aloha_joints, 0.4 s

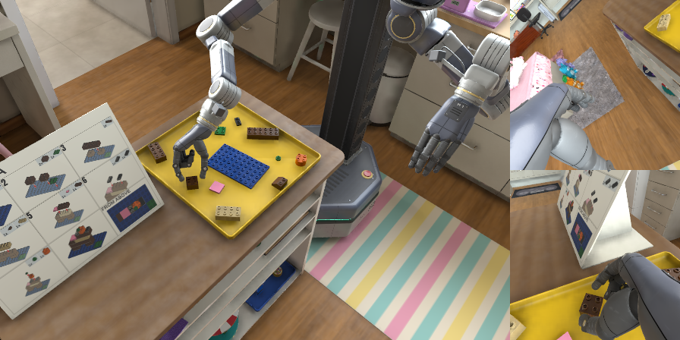R joints 15 58 -75 67 12 -56 113, 686 -20 41, 39 51 -77, 80 -60 0, 25, tips 15 19 125, 15 74 126, 6 44 74, -10 40 66, -22 39 60. L joints 95 66 -46 110 76 -100 -1, 359 436 229, 0 0 -100, -100 0 0, 96, tips 15 12 123, 21 -106 124, 4 -106 125, -13 -107 122, -28 -104 102. Torso joints 431. Base. Camera 1109 572 916, -49 -42 -77, -68 73 3
[1.658, 1.146, -0.804, 1.915, 1.334, -1.745, -0.015, 1.00, 0.015, 0.012, 0.123, 0.021, -0.106, 0.124, 0.004, -0.106, 0.125, -0.013, -0.107, 0.122, -0.028, -0.104, 0.102, 0.258, 1.015, -1.313, 1.175, 0.217, -0.978, 1.966, 0.26, 0.015, 0.019, 0.125, 0.015, 0.074, 0.126, 0.006, 0.044, 0.074, -0.010, 0.040, 0.066, -0.022, 0.039, 0.060, 0.431, 0.000, 0.000, 0.000]

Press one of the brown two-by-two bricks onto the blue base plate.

[1.658, 1.146, -0.804, 1.915, 1.334, -1.745, -0.014, 1.00, 0.015, 0.012, 0.123, 0.021, -0.106, 0.124, 0.004, -0.106, 0.125, -0.013, -0.107, 0.122, -0.028, -0.104, 0.102, 0.255, 0.984, -1.316, 1.146, 0.180, -0.935, 1.984, 0.25, 0.015, 0.019, 0.125, 0.015, 0.074, 0.126, 0.006, 0.044, 0.074, -0.010, 0.040, 0.066, -0.021, 0.039, 0.059, 0.431, 0.000, 0.000, 0.000]
